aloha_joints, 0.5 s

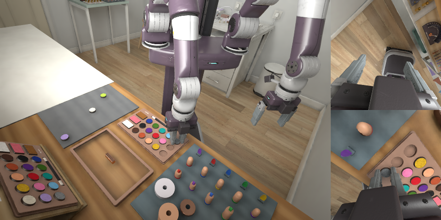R joints -12 39 30 81 0 30 1, 476 -97 762, -1 0 -100, 20 -98 0, 24. L joints 8 27 23 102 0 28 -8, 429 238 825, 0 0 -100, 0 -100 0, 94. Torso joints 632. Base. Camera 901 -189 1265, -76 7 -65, 2 100 8
[0.131, 0.466, 0.406, 1.786, 0.000, 0.484, -0.132, 1.00, -0.218, 0.682, 0.521, 1.414, -0.006, 0.530, 0.019, 0.26, 0.632, 0.000, 0.000, 0.000]

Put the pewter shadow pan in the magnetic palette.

[0.131, 0.463, 0.406, 1.788, 0.000, 0.484, -0.132, 1.00, -0.219, 0.673, 0.520, 1.420, -0.006, 0.534, 0.020, 0.38, 0.631, 0.000, 0.000, 0.000]
